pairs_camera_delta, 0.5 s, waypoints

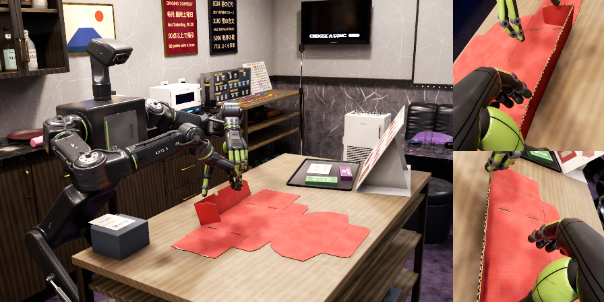R -21 121 1493, 2 96 27, 84 -17 52, 96, tips 15 -9 124, 21 102 125, 4 102 125, -12 103 122, -28 101 104. L 12 64 1701, -8 98 20, -25 -21 94, 69, tips 15 -5 125, 21 -89 125, 4 -89 125, -12 -90 122, -28 -92 108. Base. Camera 592, -3 -97 -25

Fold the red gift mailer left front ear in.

R: position x=+7 y=+44 z=+16 rotation rx=-2.6 ry=-14.3 rz=-3.6 grip=+1 thumb thumb_x=+0 thumb_y=+0 thumb_z=+0 index index_x=+0 index_y=+1 index_z=+0 middle middle_x=+0 middle_y=+0 middle_z=+0 ring ring_x=+0 ring_y=-1 ring_z=+0 little little_x=+0 little_y=-1 little_z=+1 | L: position x=-3 y=-5 z=+47 rotation rx=-0.4 ry=-12.4 rz=-0.3 grip=+1 thumb thumb_x=+0 thumb_y=+0 thumb_z=+0 index index_x=+0 index_y=+0 index_z=+0 middle middle_x=+0 middle_y=+0 middle_z=+0 ring ring_x=+0 ring_y=-1 ring_z=+0 little little_x=+0 little_y=+0 little_z=+0 | base forward=+0 left=+0 turn_left=+0.0
